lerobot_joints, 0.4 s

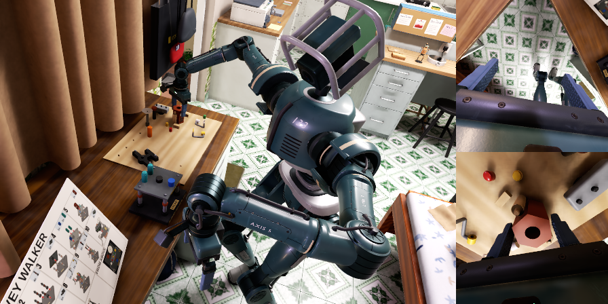R joints 59 100 -88 86 98 -61 -37, 272 -627 68, 0 0 -100, 37 -93 0, 64. L joints 106 53 -95 89 99 -98 36, 496 310 292, 0 0 -100, 0 -100 0, 110. Torso joints 374. Base. Camera 672 685 930, -37 -69 -62, -92 37 15
{"right_j1.pos": 58.8, "right_j2.pos": 99.9, "right_j3.pos": -88.3, "right_j4.pos": 86.5, "right_j5.pos": 97.6, "right_j6.pos": -61.3, "right_j7.pos": -36.8, "right_grip.pos": 58, "left_j1.pos": 106.0, "left_j2.pos": 53.5, "left_j3.pos": -94.7, "left_j4.pos": 88.8, "left_j5.pos": 99.4, "left_j6.pos": -98.3, "left_j7.pos": 35.7, "left_grip.pos": 100, "t1.pos": 374.1, "forward.pos": 0.0, "left.pos": 0.0, "turn_left.pos": 0.0}

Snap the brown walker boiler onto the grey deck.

{"right_j1.pos": 58.9, "right_j2.pos": 99.7, "right_j3.pos": -88.3, "right_j4.pos": 86.0, "right_j5.pos": 98.1, "right_j6.pos": -61.5, "right_j7.pos": -37.3, "right_grip.pos": 16, "left_j1.pos": 106.0, "left_j2.pos": 53.5, "left_j3.pos": -94.7, "left_j4.pos": 88.8, "left_j5.pos": 99.4, "left_j6.pos": -98.4, "left_j7.pos": 35.7, "left_grip.pos": 100, "t1.pos": 374.1, "forward.pos": 0.0, "left.pos": 0.1, "turn_left.pos": 0.0}
